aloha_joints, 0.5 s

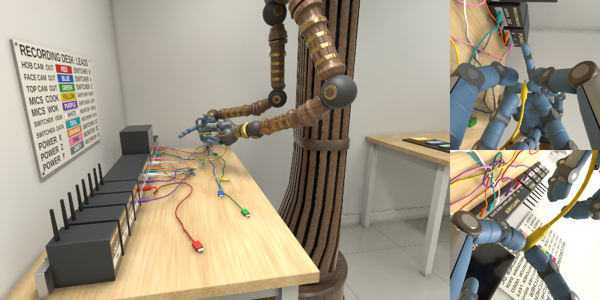R joints -12 -9 25 89 80 -91 -93, 490 -87 160, 16 96 -23, 15 20 97, 6, tips 0 -13 162, 116 0 177, 0 13 162, -116 0 177. L joints -52 -36 4 107 -115 -19 -13, 438 -2 176, 85 -50 -16, 46 56 69, 29, tips 0 25 179, 24 0 179, 0 -24 179, -24 0 179. Torso joints 601. Base. Camera 255 1334 436, 7 -97 -25, -100 -6 -3
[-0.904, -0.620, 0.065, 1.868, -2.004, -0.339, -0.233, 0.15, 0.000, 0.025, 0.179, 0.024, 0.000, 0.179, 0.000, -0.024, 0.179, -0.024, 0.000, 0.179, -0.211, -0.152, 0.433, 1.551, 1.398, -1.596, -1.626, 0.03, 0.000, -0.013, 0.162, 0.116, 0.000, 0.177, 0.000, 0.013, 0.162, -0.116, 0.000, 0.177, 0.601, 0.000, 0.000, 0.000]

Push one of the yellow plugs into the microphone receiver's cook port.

[-0.906, -0.621, 0.065, 1.868, -2.006, -0.342, -0.231, 0.15, 0.000, 0.025, 0.179, 0.025, 0.000, 0.179, 0.000, -0.025, 0.179, -0.024, 0.000, 0.179, -0.232, 0.011, 0.400, 1.213, 1.566, -1.720, -1.780, 0.00, 0.000, -0.007, 0.158, 0.115, 0.000, 0.177, 0.000, 0.004, 0.156, -0.116, 0.000, 0.177, 0.601, 0.000, 0.000, 0.000]
